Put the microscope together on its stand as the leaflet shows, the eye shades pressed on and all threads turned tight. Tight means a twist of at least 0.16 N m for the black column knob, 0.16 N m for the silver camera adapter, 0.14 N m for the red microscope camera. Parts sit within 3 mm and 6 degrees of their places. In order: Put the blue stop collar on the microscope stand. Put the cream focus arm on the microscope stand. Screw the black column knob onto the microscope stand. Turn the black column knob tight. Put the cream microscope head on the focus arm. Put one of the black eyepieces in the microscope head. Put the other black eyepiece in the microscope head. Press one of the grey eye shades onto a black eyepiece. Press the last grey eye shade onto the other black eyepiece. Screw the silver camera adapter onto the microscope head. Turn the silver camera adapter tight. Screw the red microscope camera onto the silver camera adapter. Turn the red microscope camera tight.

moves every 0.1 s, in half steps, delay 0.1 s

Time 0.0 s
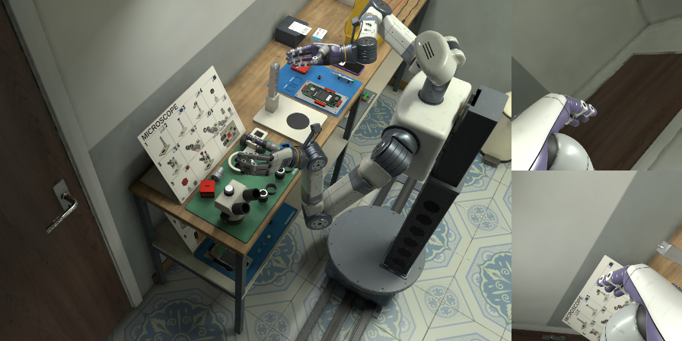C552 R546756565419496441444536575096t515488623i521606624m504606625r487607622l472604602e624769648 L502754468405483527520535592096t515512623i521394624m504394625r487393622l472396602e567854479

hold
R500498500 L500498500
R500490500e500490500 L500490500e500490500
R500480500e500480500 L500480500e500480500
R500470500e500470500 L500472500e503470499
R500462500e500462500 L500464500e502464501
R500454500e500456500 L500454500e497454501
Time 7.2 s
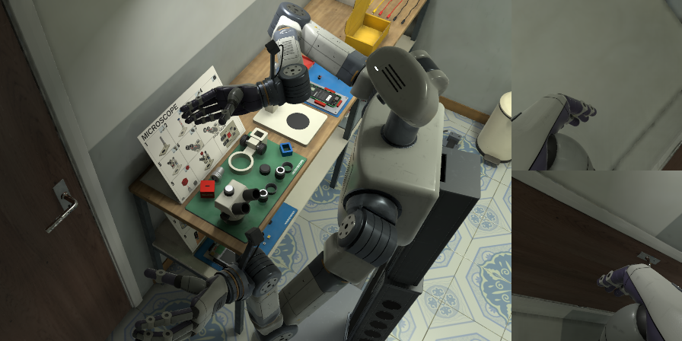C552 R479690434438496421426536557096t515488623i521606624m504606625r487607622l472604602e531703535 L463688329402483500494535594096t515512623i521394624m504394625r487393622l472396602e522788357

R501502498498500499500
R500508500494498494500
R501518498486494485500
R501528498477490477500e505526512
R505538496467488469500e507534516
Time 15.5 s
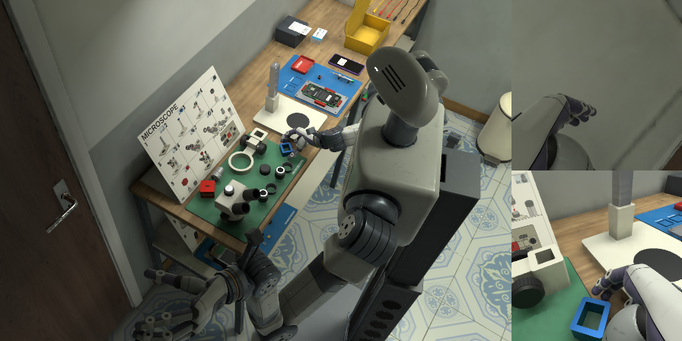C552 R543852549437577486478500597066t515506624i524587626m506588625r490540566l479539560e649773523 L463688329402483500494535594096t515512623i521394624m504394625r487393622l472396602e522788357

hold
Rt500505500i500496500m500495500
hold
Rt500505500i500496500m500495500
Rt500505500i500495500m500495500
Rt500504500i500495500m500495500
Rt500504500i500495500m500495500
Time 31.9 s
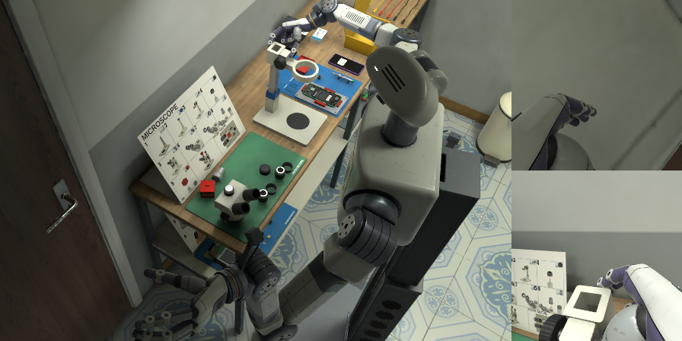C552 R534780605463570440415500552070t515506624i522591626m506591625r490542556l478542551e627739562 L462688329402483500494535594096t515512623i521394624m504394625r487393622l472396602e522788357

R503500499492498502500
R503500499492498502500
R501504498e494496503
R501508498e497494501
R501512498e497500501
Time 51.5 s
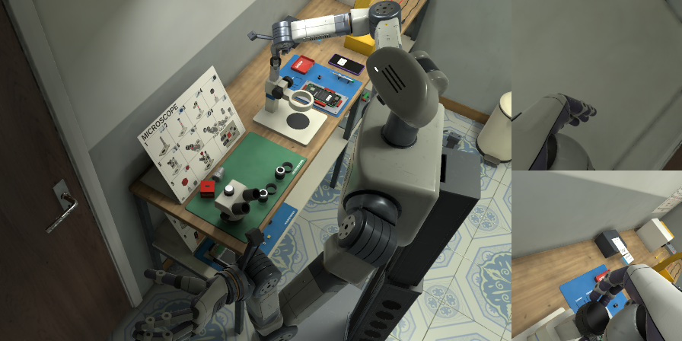C552 R529791604501600500495500600047t515516624i524577625m506578625r490541565l479539559e610720569 L463688329402483500494535594096t515512623i521394624m504394625r487393622l472396602e521788357

R501500503499396502500
R501500503499406502500
R501500503499418502500e528502491 Le502500501
R500498504499426502500
R498498503499430502500
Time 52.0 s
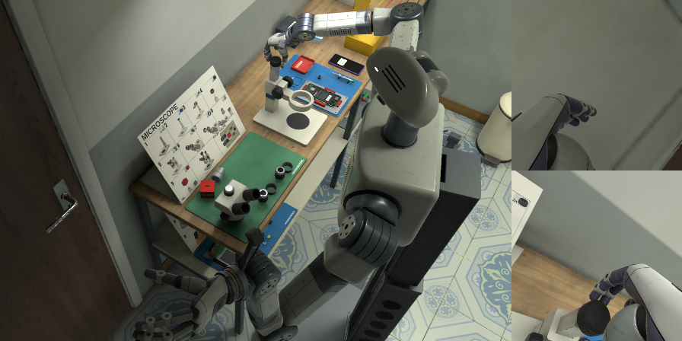C552 R530791603502600500422501563047t515516624i524577625m506578625r490541565l479539559e624719565 L463688329402483500494535594096t515512623i521394624m504394625r487393622l472396602e521788357

R501500503499430502500
R501500503499430502500
R501500503499428502500
R499500502500420500500
R497500501500414500500
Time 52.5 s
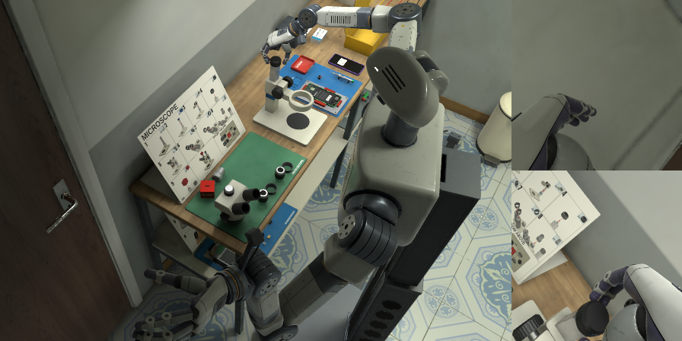C552 R530791604501600500401501515047t515516624i524577625m506578625r490541565l479539559e622720566 L463688329402483500494535594096t515512623i521394624m504394625r487393622l472396602e522788357

R496500500500404500500
R498500499499394502500
R498500499499386502500e374506513
R498500499498382499500
R497498501501382498500
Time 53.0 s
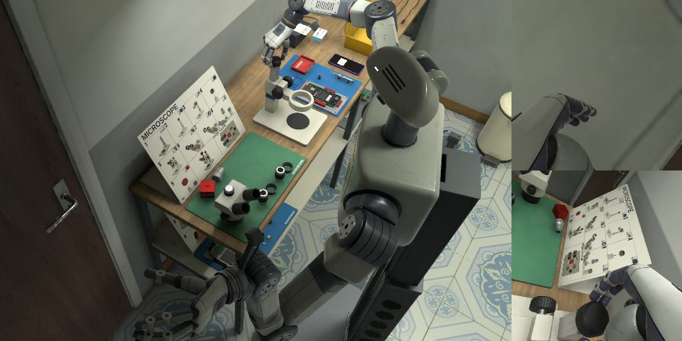C552 R530791604500600500425500433047t515516624i524577625m506578625r490541565l479539559e601721570 L463688329402483500494535594096t515512623i521394624m504394625r487393622l472396602e522788357

R498502499499382497500
R501502498499382497500
R501502498500384496500
R502500497502410497500
R500498496500452496500
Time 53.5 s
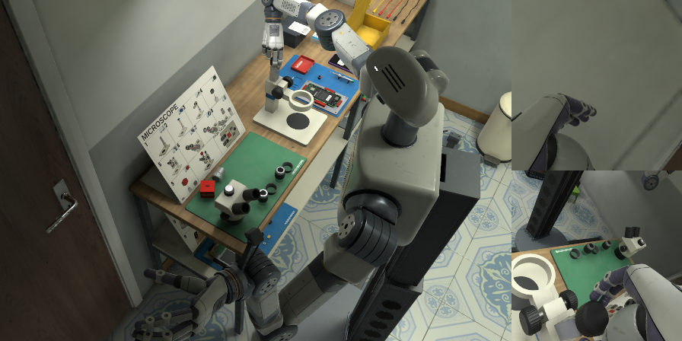C552 R529791604499600500513500401047t515516624i524577625m506578625r490541565l479539559e564728562 L462688329402483500494535594096t515512623i521394624m504394625r487393622l472396602e522788357

hold
R504502500501498498500
hold
hold
hold
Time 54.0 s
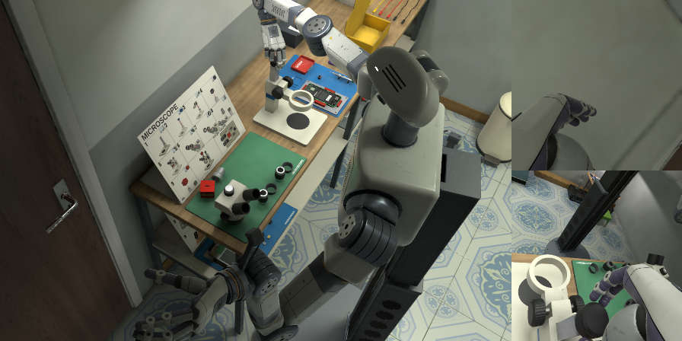C552 R530791604500600500534500406047t515516624i524577625m506578625r490541565l479539559e559729560 L463688329402483500494535594096t515512623i521394624m504394625r487393622l472396602e522788357

R500500500500502500500t500505500i500496500m500495500
R500500500500504500500
R500500500500504500500i500496500m500495500
R500500500500504500500t500504500i500496500m500495500
R500500500500506500500t500499500i500496500m500495500
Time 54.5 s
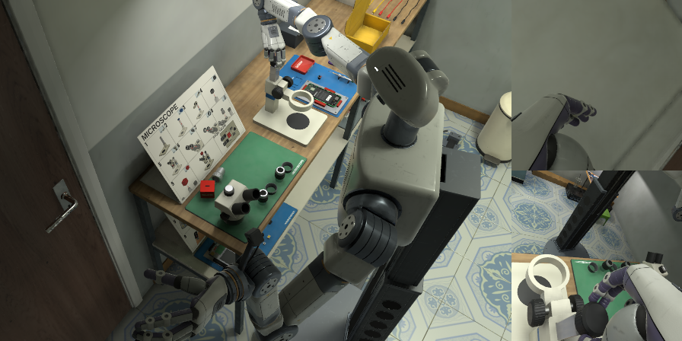C552 R529791604500600500532500405038t515520624i524573625m506573625r490541565l479539559e559729560 L463688329402483500494535594096t515512623i521394624m504394625r487393622l472396602e522788357

R500500500500506500500i500496500m500495500
R500500500500510500500t500503500i500499500m500499500
R500500500500516500500t501510498i499497499m500496498r500500499l500500499
R501500503500528500500t501517497i499494499m500493497r500500497l500500497
R501500503500546500500t502518496i499493498m500492497
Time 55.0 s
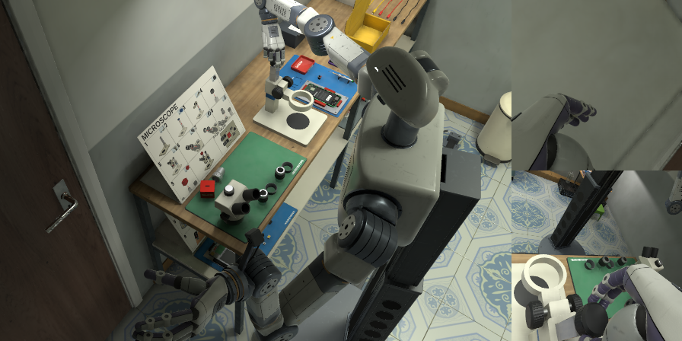C552 R529791604500600500525500403035t514520624i524570625m506570626r490541565l479539559e560729561 L463688328402483500494535594096t515512623i521394624m504394625r487393622l472396602e522788357

R502500501500576500500i499491498m500491497r500500497e593476539
R502500501500600500500r500500497l501501498
R503500499499616502500m499490497l501501498
R502500501501622503500r500500497l501501498e668470523
R502500501501622503500l500500498
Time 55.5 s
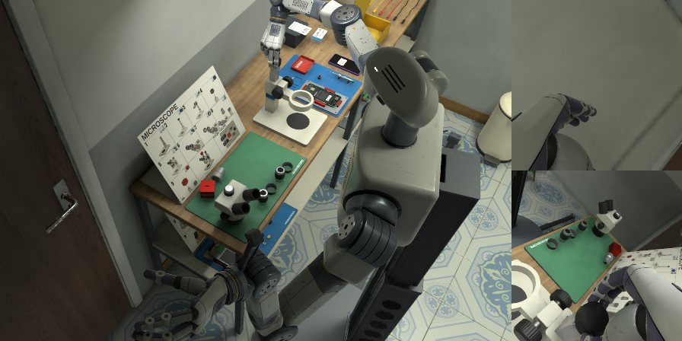C552 R529791604501600500462501407032t514522624i524570625m507569625r490541561l479540555e584724568 L462688328402483500494535594096t515512623i521394624m504394625r487393622l472396602e522788357

R503500499501620503500m500491497r500501497l500500498
R503500499502614501500
R503500499502606501500t503517496l500501498
R503500499502594501500r499501498
R503500499501582503500
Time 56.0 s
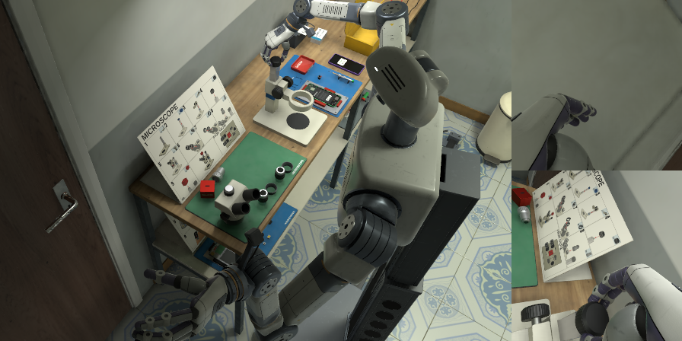C552 R529791604502600500402502478032t514522624i523570625m506569625r490541557l479540553e615720568 L462688329402483500494535594096t515512623i521394624m504394625r487393622l472396602e522788357

R501500498502574501500
R501500498500572500500
R501500498500570500500
R501500498500570500500e506502497
R501500498503572499500r500501500l500501499
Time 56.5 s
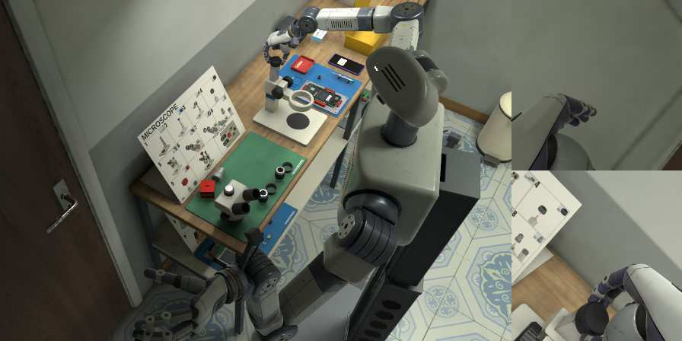C552 R529791604501600499409501541032t514523624i523570625m506569625r490542556l478541552e624719565 L462688329402483500494535594096t515512623i521394624m504394625r487393622l472396602e522788357

R501500498501578498500
R501500498501586498500
R499500497501596498500
R499500497503606499500
R498500499503616499500e411504521
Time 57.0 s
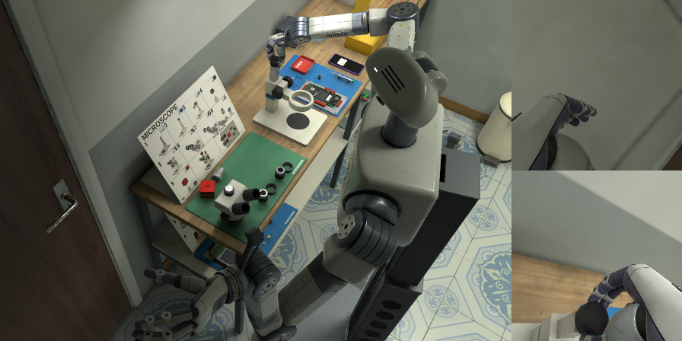C552 R529791604500600499455501589032t514523624i524570625m506569625r490543556l478542551e620720567 L463688329402483500494535594096t515512623i521394624m504394625r487393622l472396602e521788356

R498500499501620498500
R498500499501620498500e388502513
R498500499499622497500
R498500499499622497500
R498500499499622497500e393510492
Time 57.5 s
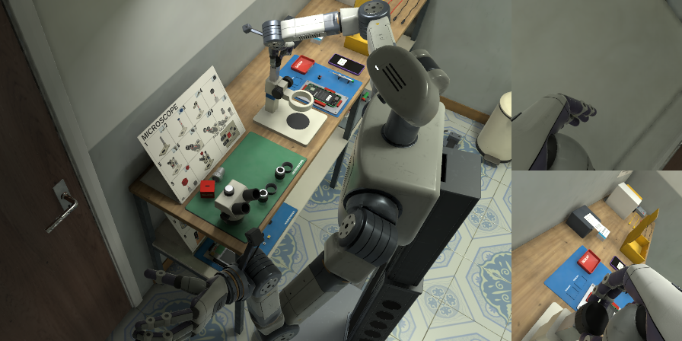C552 R530791604499600500540500592032t514522624i524570625m506569625r490543556l478542551e597721570 L463688329402483500494535594096t515512623i521394624m504394625r487393622l472396602e522788357

R500500500499622497500
R500500500499622497500e405510483
R500500500499620497500
R499498502501622498500
R500500500500608500500
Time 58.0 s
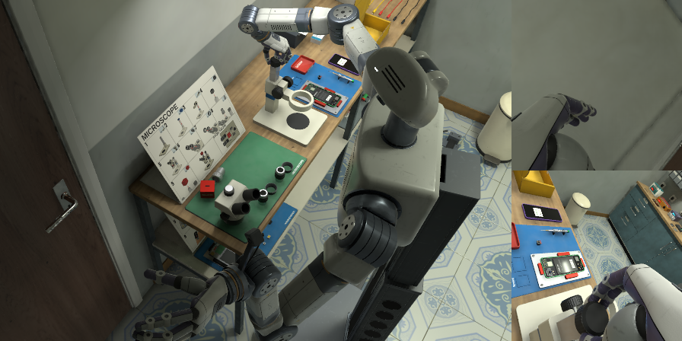C552 R529791604500600500600500505032t514522624i524570625m506569625r490543556l478542551e575724567 L463688328402483500494535594096t515512623i521394624m504394625r487393622l472396602e521788356

R500500500500568500500
Rt504516496
hold
hold
R500500500500498500500t502511498i499494499m500494499
